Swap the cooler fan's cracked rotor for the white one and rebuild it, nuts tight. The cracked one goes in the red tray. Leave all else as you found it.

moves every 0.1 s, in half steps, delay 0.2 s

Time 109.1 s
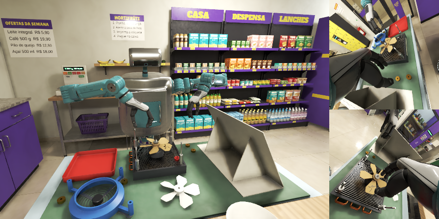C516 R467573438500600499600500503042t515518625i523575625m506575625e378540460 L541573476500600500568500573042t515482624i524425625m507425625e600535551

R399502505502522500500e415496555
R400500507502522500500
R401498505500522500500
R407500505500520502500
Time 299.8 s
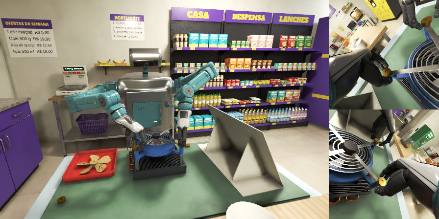C516 R470586407500600500592500461032t515522625i524569626m506570625e390550456 L519586418501600500504500600030t515476624i524431625m507430625e564516497

Rt500505500i500494500m500496501 Lt500496500i500505500m500505500
R500498498 L500500500500500502500
Rt500505500i500493500m500495500 Lt500496500i500506500m500505500
Rt500500499i500498500m500494500 Lt500499500i500501500m500505500
R500500500i500499499m500494499 Li499502500m500501500
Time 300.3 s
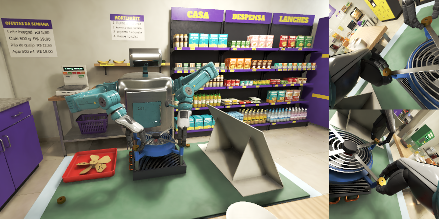C516 R470585407500600500592500461024t515527625i524565626m506566626e390550456 L519586418500600500504500600024t515473624i524435626m507434626e564516497

Rt500503499i500496499m500499499 Lt501487496i498508497m499506497
Rt501516496i499490497m500495497 Lt502476492i498513496m499511495
R500500500500504500500t502527492i498485496m500490495 L500500500500506500500t502475492i498513496m499511495
R500500500498528500500t502527491i497485495m500489495 L500500500500528500500i498514496m499511495
R500500500498552500500t503527491i497485495m499488495 L500500500500550500500
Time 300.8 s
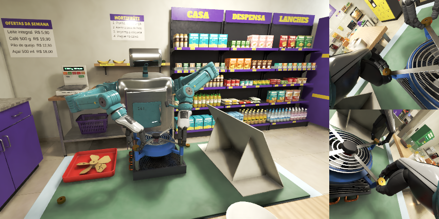C516 R470586407500600500592500461020t515528624i525563626m506563625e390550456 L519586418500600500505500600019t515471624i524437625m506437625e564516497

R500500500500564500500t504530488i496484494m499487494e491480502 L500500500498562500500t502473490i498516495m500513495
R498500498500562498500t507531488i496484494m499486494 L500500498498564500500t502470488i497518493m500514494
R498498498500548498500t510533487i496484494m499485493 L500500498500550500500t502467485i497519492m500515493
R498498498500534500500t511535485i496483493m499484492 L500500500500532500500
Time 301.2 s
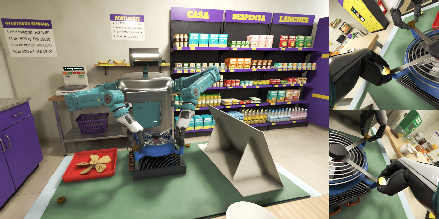C516 R470586408500600500572500430018t510529624i525561625m506563625e388547456 L519586418500600500540500592018t517471624i524436626m505438625e570524498

R498500498500526500500t512535485 L498500500500524500500t500467486
R498500498500522500500 L498500500500524500500t499468486
R498500498500522500500t513535485 L498500500500524500500
R497498497500522500500 L498500500500522500500e497512495
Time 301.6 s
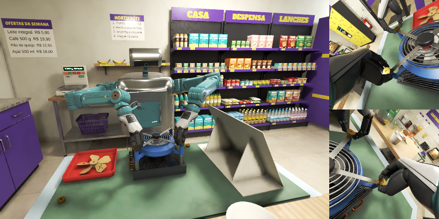C516 R470586408501600500553499415018t510529624i524561625m507563625e389546456 L519586417500600500561500579018t519470624i524436625m505439625e571530497

R497498497500514500500
Lt497467486m500513494
Rt514536484m498483492 L498500502500502500500
hold
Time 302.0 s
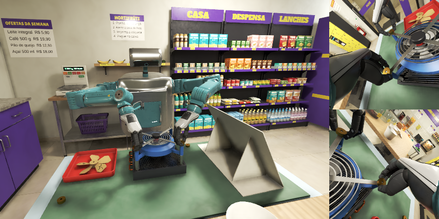C516 R470586407501600499543499410018t510529624i524561625m507563625e391546455 L519586417500600500570500572018t519470624i524436625m505439625e571531496

hold
R498500498502528500500t515536484i497482492m500484492 L500500498500528500500
R498500498502552500500 L500500498500552500500
R500498498500540502500 L500500498500540500500t496467486
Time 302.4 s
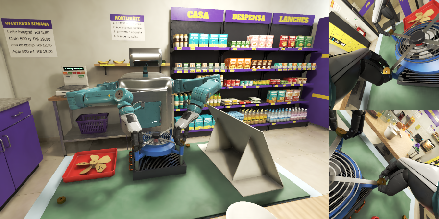C516 R470586408501600500541499409017t511529624i524561626m505563625e392546455 L519586418500600500571500570018t518470624i525436625m505438625e570533495

hold
R500498500500504500500 L500500500498504500500
Rt516536484
L500500500500502500500
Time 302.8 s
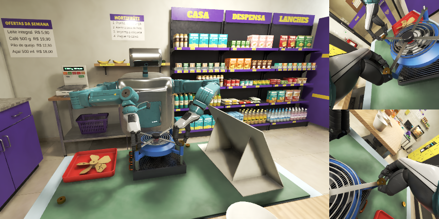C516 R470586407500600500521500402017t510529624i525560625m505563625e395545454 L519586417500600500585500553018t518470624i525436625m505439625e568537493

Lt495467485
Rt517536483i495482492
hold
R500500500t510519495i498490497m500492497 Lt496483494i498510497m501507497
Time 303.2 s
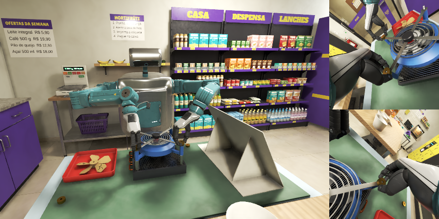C516 R470586407500600500521500402017t510529624i525560625m505563625e395545454 L519586417500600500585500552018t518470624i525436625m505439625e568537493

Rt499500500i501499500m500499500 L500502498t501500500i500501500m500501500
Rt499499500i501500500m500501500 Lt500501500i500499500m500499500
Rt500499500i500501500m500501500 L500500500t499501500i500499500m499498500
Rt501499500i500502500m500502500 Lt498501500i500498500m500498500
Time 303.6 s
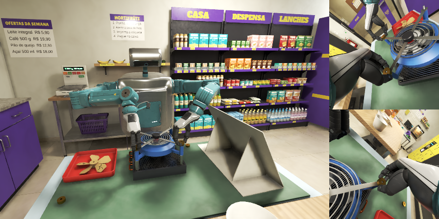C516 R470585407500600500521500402020t510528624i526561626m505564625e395545454 L519586417500600500585501552021t519472624i525435626m505438625e568537493

R500502500t501498500i500503500m500502500 L500502500t499502500i500498500m500497500
R500486500t503493500i500510500m500508500e500486500 L500488500t498508500i500492500m500491500
R500460500500498500500t504491500i499513500m501510500e498472502 L500462500t497510500i499491500m501490500
R495448497500496500500t504494500i498509500m501507500 L501450506500498500500t498506500i499494500m501492500
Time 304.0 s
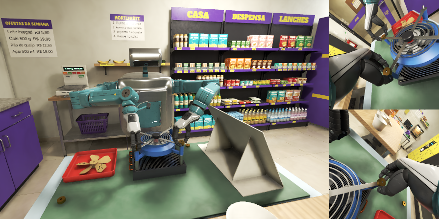C516 R470585407500600500520500402028t511524624i526566626m505568625e395544454 L519585417500600500586500552029t518476624i525431626m505433625e568536493

R483458492500494500500m501503500 L501458513500494500500
R463478482500494500500 L507476526500492500500t499500500e526476524
R441492471500492500500m501500500 L513488546500490500500e543478538
R424498463500488500500 L518496567500490500500e556480553
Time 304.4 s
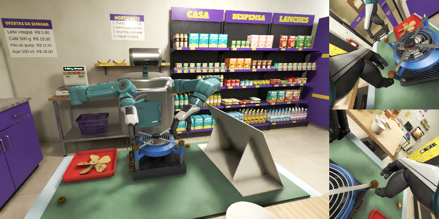C516 R466576405500600500524500403042t514518624i524575626m506575625e392540455 L520577420500600499584500555042t516482624i524425626m506425625e571531496

R411500456500486500500 L523500583500488500500e562484564
R406500453500486500500 L523500591502486500500e562484575
R406500453500486500500 L523500593502486500500e557486578
R406502453500486500500 L523500593502486500500
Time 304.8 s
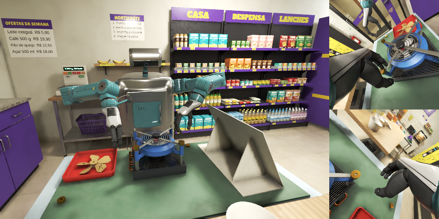C516 R448576396500600500533500406042t515518624i524575626m506575625e380542459 L524576437500600499578500562042t515482624i524425626m506425625e583527510

R404500453500486500500 L525500593502486500500
R403500455500486500500 L525502593502486500500
R404502453500486500500 L523506593502486500500
R406508453500486500500 L522518589502484500500
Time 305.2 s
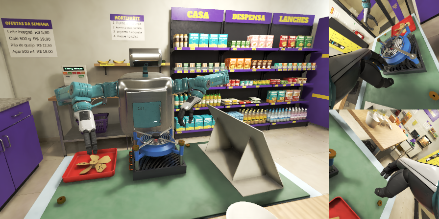C516 R428576386501600500543500410042t515518624i524575626m507575625e372544462 L529576457500600499571501570042t515482624i524425626m506425625e594528528

R409520456500484502500 L520536578502482500500e525528575
R423544461498484502500 L516558561502482498500e518528557
R443570471498482502500 L510576541502484498500e513532535
R463590482500482502500e513532495 L506590522502486500500e507532516
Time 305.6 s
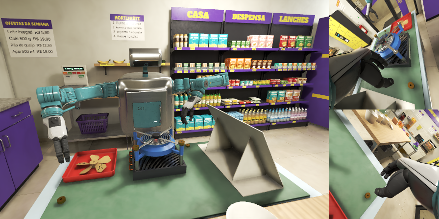C516 R409581377501600500553500415042t515518624i524575626m507575625e372546462 L533584473500600499561501579042t515482624i524425626m506425625e599534544

R484600490500486502500e513536497 L502594509500486500500e502528498
R497598497498488500500 L501590504500486500500
R500598500500488500500 L500584502500488500500
R500582498500490500500 L500570498500490500500
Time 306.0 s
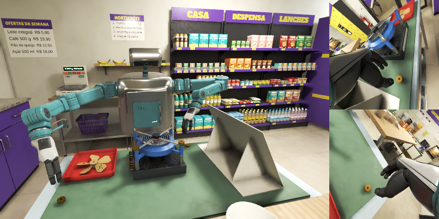C516 R404601374501600500562500422042t515518624i524575626m507575625e375554462 L534603477500600500552500585042t515482624i524425626m506425625e600540544

R500560500500492500500 L500552500500494500500
R500536500 L500530500500496500500
R500516500500498502500 L500512500
hold
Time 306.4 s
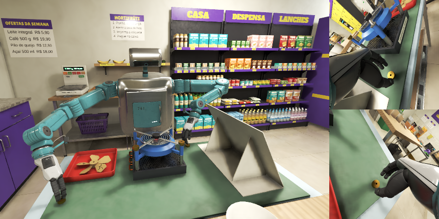C516 R404615374501600500566500425042t515518624i524575626m507575625e379560461 L534615477500600500547500588042t515482624i524425626m506425625e600544541

L500500500
hold
hold
R504512499t501503500i500496500m500497500 L504512499t500497500i500504499m500502500
R509524496t501505500i500494500m500495500 L507524497t500495500i500507499m500505500
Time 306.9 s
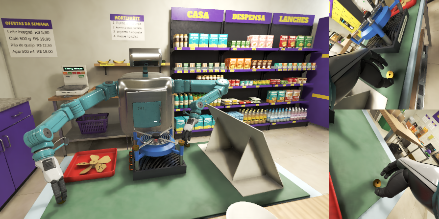C516 R404615374500600500567500426042t515518624i524575626m507575625e379561461 L534615476500600500547500588042t515482624i524425626m506425625e600544541

R507530495i500494500m500495500 L507530497t500495500
R502528498t500504500i500494500m500495500 L502528498t500495500i500504500m500505500
Rt500503500i500494500m500495500 L500516500t500496500i500504500m500505500
R500504500t500504500i500494500m500495500 Lt500496500m500505500
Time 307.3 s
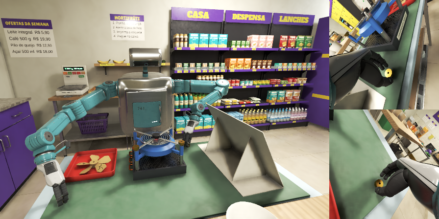C516 R406620373500600500567500426032t515522624i524569626m506570625e383563460 L535620476500600500547500588032t515477624i524431625m506430625e600546540

Rt500504500i500494500m500495500 Lt500496500i500504500m500505500
Rt500498500i500494500m500495500 Lt500495500i500504500m500505500
Ri500498499m500495500 Lt499500500i500499500m500505500
Rt500502500i500497499m500499500 Lt500496499i500501500m500501500
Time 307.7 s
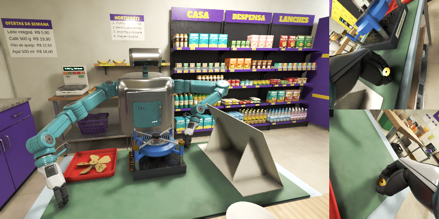C516 R405621373500600500567500426023t515525624i524562626m506564626e383563460 L535621476500600500547500588023t516473625i524435625m506436625e599546540

Rt501512498i499496499m500498499 Lt501488497i499505499m500504498
Rt501520495i499493498m500495497 Lt501483495i499508498m500506497
Rt501517496 Lt501486496i499506498m500506497
Ri498491497m499492497 Lt501486496i499507498
